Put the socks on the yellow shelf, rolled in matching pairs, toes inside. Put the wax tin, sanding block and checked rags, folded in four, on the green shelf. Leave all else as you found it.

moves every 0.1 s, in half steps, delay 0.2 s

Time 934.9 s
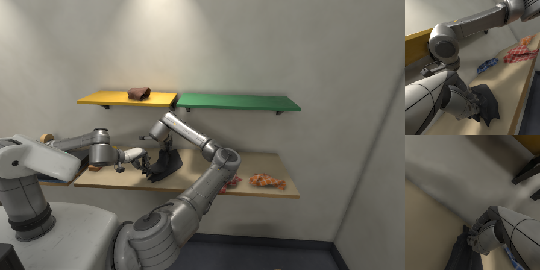C525 R455638498502598522505478597000t519552631i523563636m506559635r489554631e526608415 L441637452525592531443540428000t517458635i526446636m506446635r488448632e328613433

R547502502498498500500t502524487 L545504501498500502500t505461480
R536502504498498500500t502524487 L535504501497500504500t505461480
R523504505498498500500t502524487 L520504504495500503500t505461480
R511504508t502524487 L507504508495500503500t505461480
R499506512498496500500t502524487 L498508510493500505500t505461480
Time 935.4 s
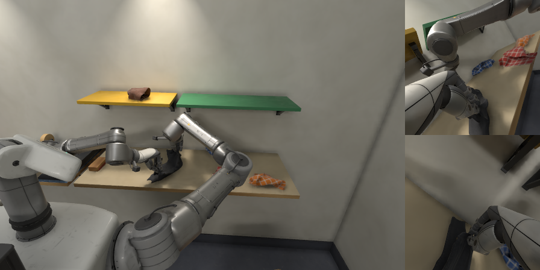C525 R467639499501598521504479598000t519552631i523563636m506559635r489554631e533608410 L452638453522593528442536427000t517458635i526446636m506446635r488448632e340612436

R494510517496494499500t502524487 L495512513488500508500t505461480
R491514523496494501500t502524487 L492516517485500511500t505461480
R489514522494492501500t502524487 L490518518485500513500t505461480
R488514516494494501500t502524487e481518514 L488518516485500511500t505461480
R488512510494494501500t502524487 L489516512486500509500t505461480
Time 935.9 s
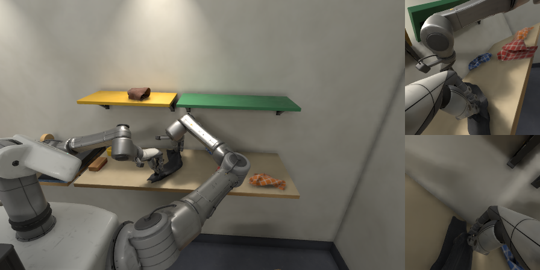C525 R466643505500599516499484599000t519552631i523564636m506559635r489554631e530610412 L451643457514597518439523424000t517458635i526446636m506446635r488448632e342611436

R489516504492496498500t502524487 L490514508488500510500t505461480
R490516500492496498500t502524487 L492514507490500508500t505461480
R488516498492496500500t502524487 L493514505490500508500t505461480
R488514498490496500500t502524487 L493514505492500507500t505461480
R492512498492498498500t502524487 L495510503495500505500t505461480
